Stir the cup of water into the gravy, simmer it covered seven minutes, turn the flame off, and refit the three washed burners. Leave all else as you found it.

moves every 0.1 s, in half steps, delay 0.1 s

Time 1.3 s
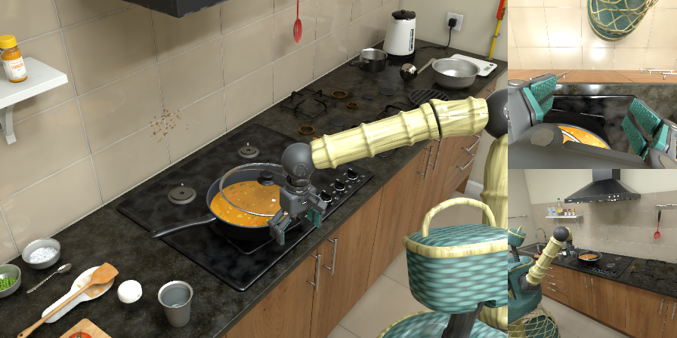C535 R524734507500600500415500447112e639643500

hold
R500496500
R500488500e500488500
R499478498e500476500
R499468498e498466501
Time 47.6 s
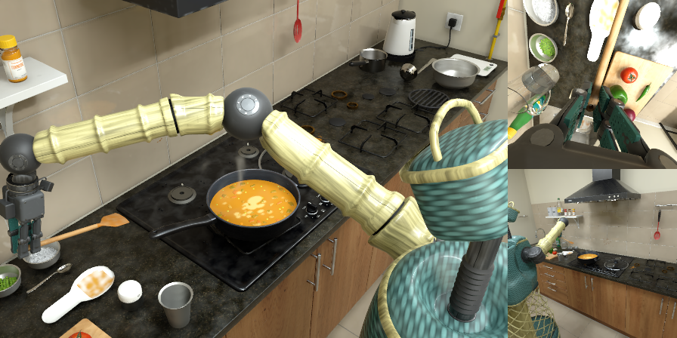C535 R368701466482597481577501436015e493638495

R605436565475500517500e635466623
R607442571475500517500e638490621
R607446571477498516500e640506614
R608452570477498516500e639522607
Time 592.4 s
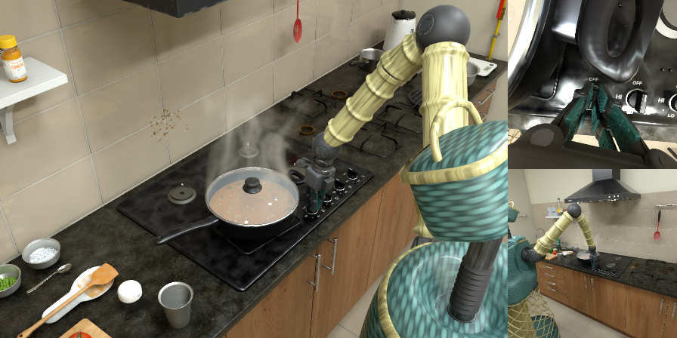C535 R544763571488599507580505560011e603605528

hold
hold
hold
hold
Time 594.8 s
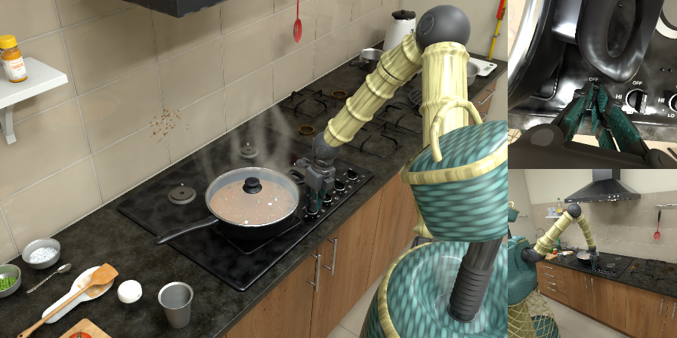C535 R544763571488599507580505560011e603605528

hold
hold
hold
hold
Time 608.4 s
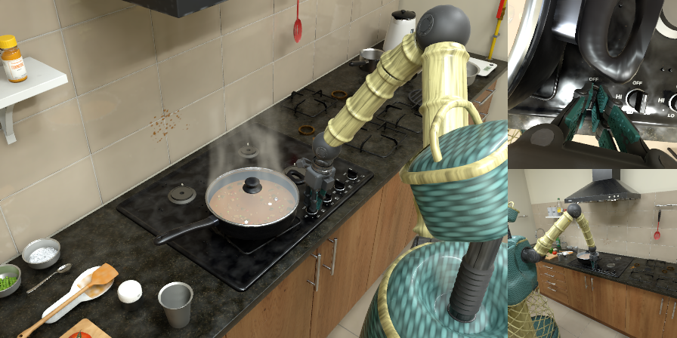C535 R544763571488599507580505560011e603605528

hold
hold
hold
hold
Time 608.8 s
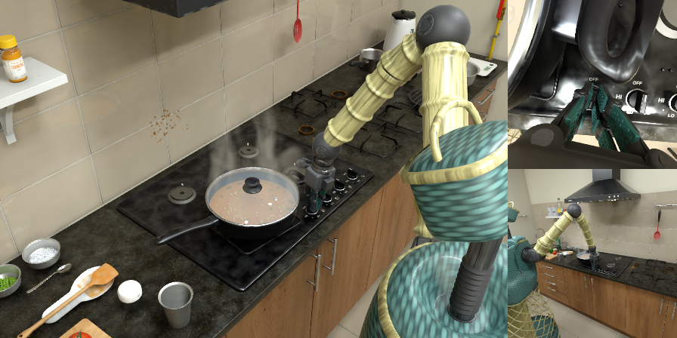C535 R544763571488599507580505560011e603605528

hold
hold
hold
hold
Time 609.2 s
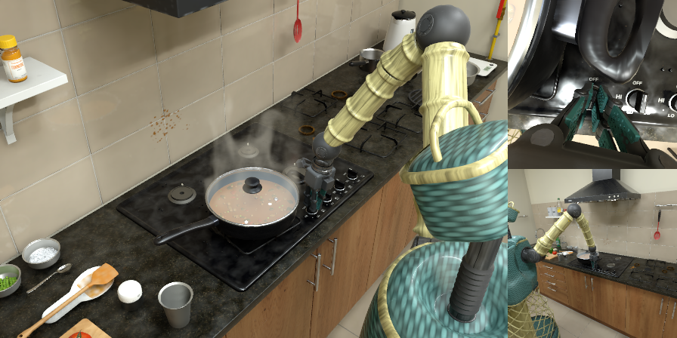C535 R544763571488599507580505560011e603605528

hold
hold
hold
hold
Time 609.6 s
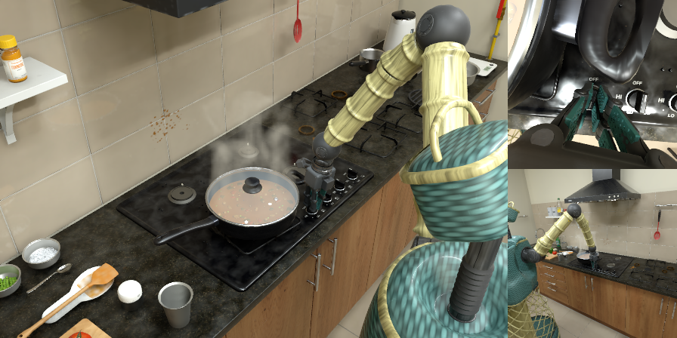C535 R544763571488599507580505560011e603605528

hold
hold
hold
hold
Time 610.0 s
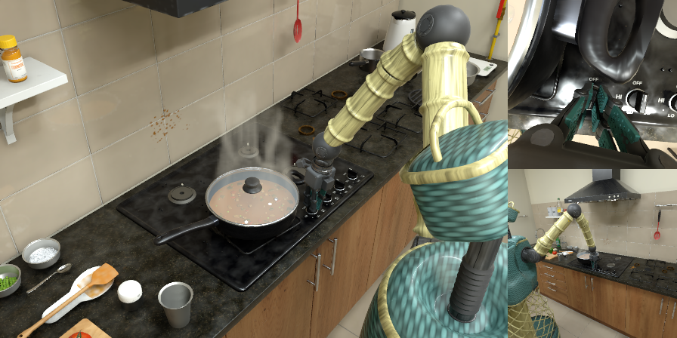C535 R544763571488599507580505560011e603605528

hold
hold
hold
hold
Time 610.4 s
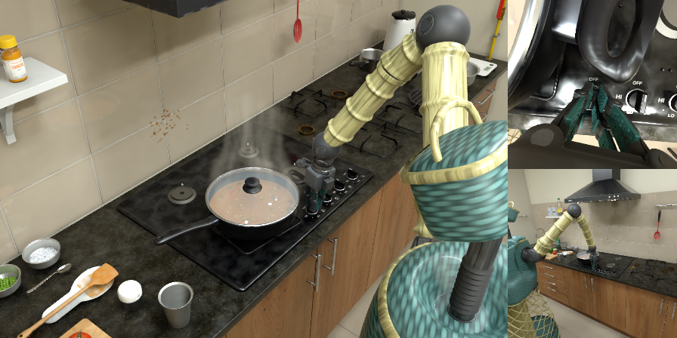C535 R544763571488599507580505560011e603605528

hold
hold
hold
hold
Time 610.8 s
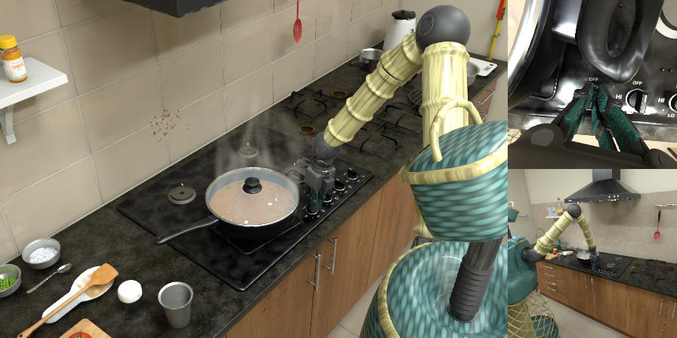C535 R544763571488599507580505560011e603605528

hold
hold
hold
hold
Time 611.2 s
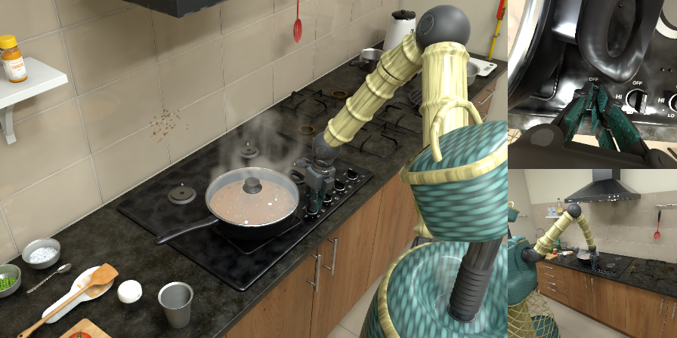C535 R544763571488599507580505560011e603605528

hold
hold
hold
hold
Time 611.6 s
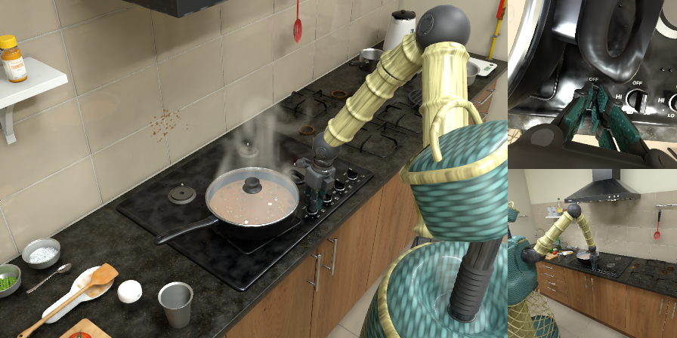C535 R544763571488599507580505560011e603605528

hold
hold
hold
hold
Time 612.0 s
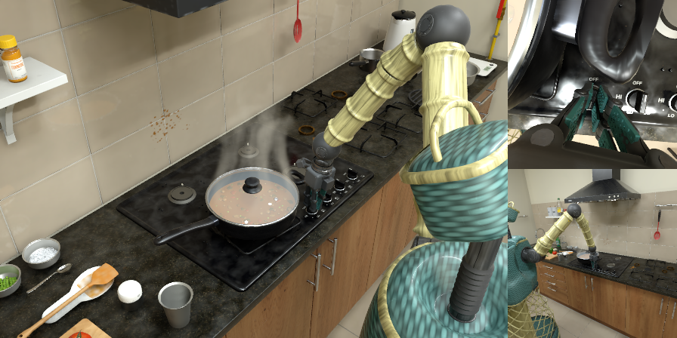C535 R544763571488599507580505560011e603605528

hold
hold
hold
hold
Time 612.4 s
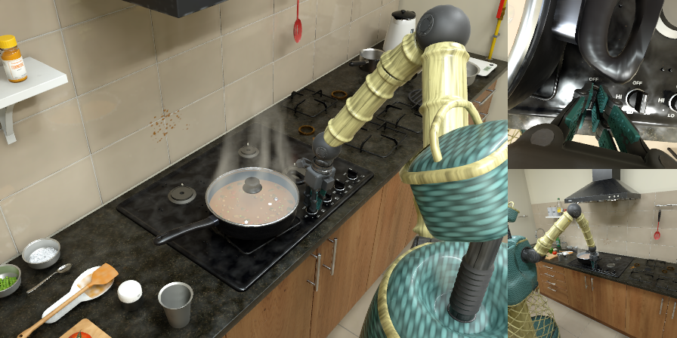C535 R544763571488599507580505560011e603605528

hold
hold
hold
hold
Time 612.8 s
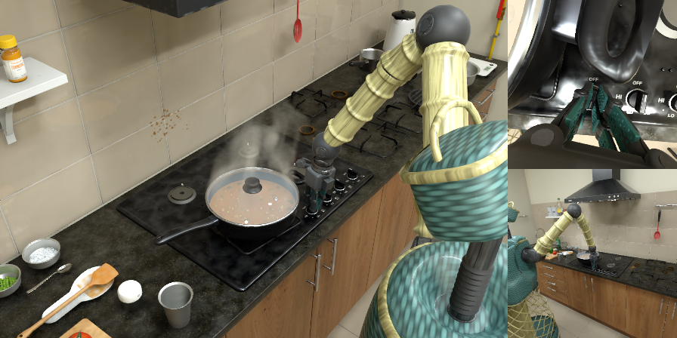C535 R544763571488599507580505560011e603605528

hold
hold
hold
hold
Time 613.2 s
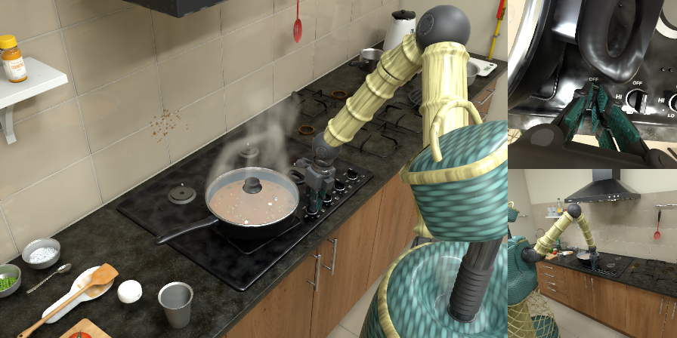C535 R544763571488599507580505560011e603605528

hold
hold
hold
hold
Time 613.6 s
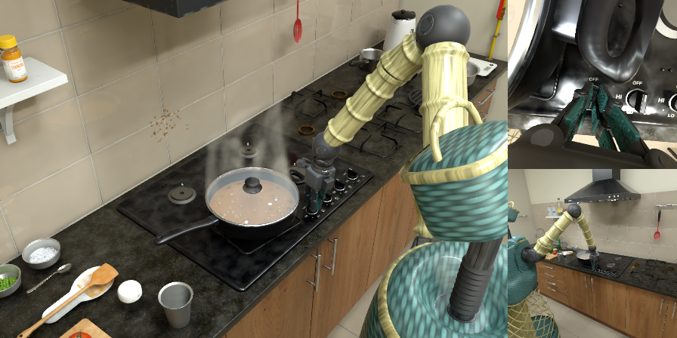C535 R544763571488599507580505560011e603605528

hold
hold
hold
hold
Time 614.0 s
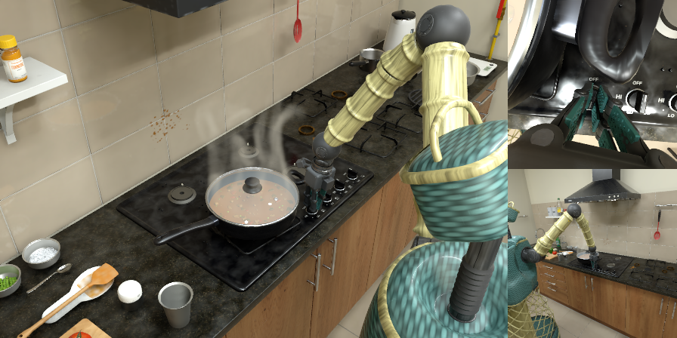C535 R544763571488599507580505560011e603605528

hold
hold
hold
hold
